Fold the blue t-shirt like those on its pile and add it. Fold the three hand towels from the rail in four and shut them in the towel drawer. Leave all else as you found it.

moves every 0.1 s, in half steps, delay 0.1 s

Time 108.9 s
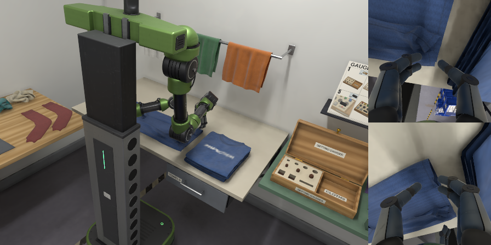C532 R542742636500600499560500420032t500475645i512524647m488524647e511696546 L515743597499600500590501456032t500525645i512476646m488476646e415697590

R498522499502462501500 L500518497
R498516499500472500500 L500512497
hold
L498502499
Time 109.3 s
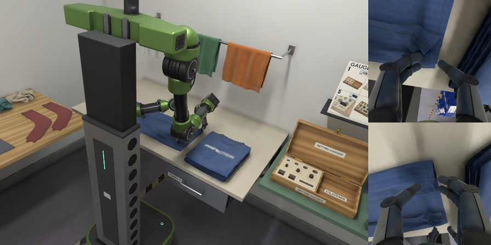C532 R542745636500600500574500433032t500475645i512524647m488524647e513695549 L515746597499600500589501455032t500525645i512476646m488476646e415697590

hold
hold
R496508502502498501500 L496508499502502501500
R493516505503494503500 L493514499503502503500
R492522506505492507500 L490520499503504505500
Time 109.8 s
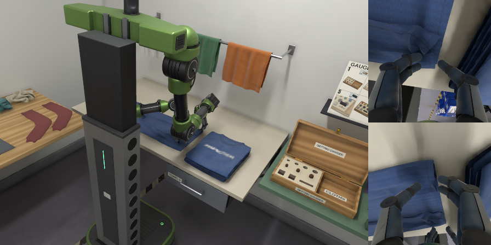C532 R542746636500600500575500434032t500475645i512524647m488524647e513695549 L515746597499600500589501454032t500525645i512476646m488476646e415697590

R491522508505492507500 L490522499505504507500
R491522508505492507500 L490524499505504507500
R489524506505492507500 L490524499505504507500
R492520503 L493520499
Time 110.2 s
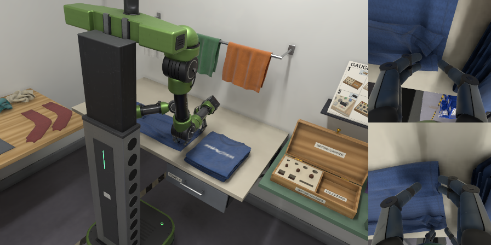C532 R541749637496600502578504438032t500475645i512524647m488524647e514695550 L514750597496600502588505453032t500525645i512476646m488476646e415697590

R494518500 L496518499
R497514500 L497514500
R498512499 L498514499
R498512499 L498512499
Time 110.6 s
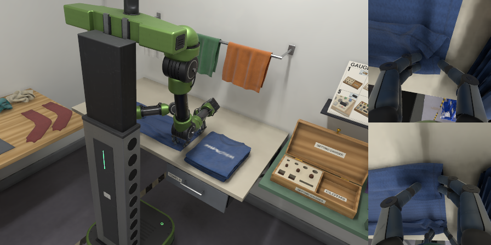C532 R540753638494600503579507440032t500475645i512524647m488524647e514695550 L513753597494600504587507452032t500525645i512476646m488476646e416697590

R498510499 L498512499
R498510499
hold
hold
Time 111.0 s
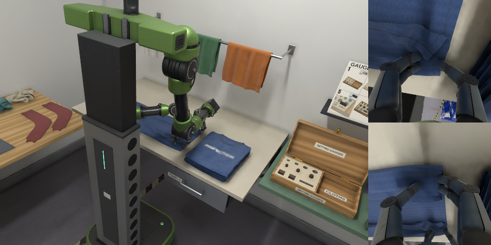C532 R540754638494600504579507440032t500475645i512524646m488524646e514695551 L513754597495600504587506452031t500524645i512476646m488476646e416697590

hold
R493506502t500505500i500496500m500496500 L493506502t500497500i500504500m500504500
R489506504 L489506504
R488506505 L488506505i500504500m500504500
R489506504t500505500i500497501m500496501 L486506507t500497501i500505500m500504500
